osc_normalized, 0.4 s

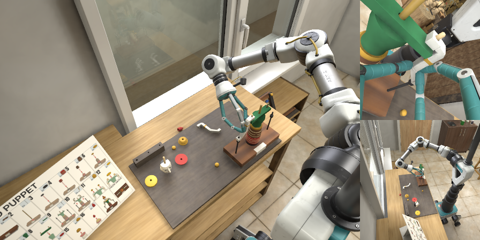R 364 -206 189, -83 32 -46, 16 92 35, 5, tips 0 -19 198, 4 1 199, -3 2 199. Base. Camera 67 329 950, 51 -40 -76, -68 -73 -7

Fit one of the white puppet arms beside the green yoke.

[0.002, 0.000, -0.001, 0.000, 0.000, 0.000, 0.90, 0.000, -0.107, 0.039, 0.208, 0.122, 0.077, -0.211, 0.118, 0.076, 0.000, 0.000, 0.000]
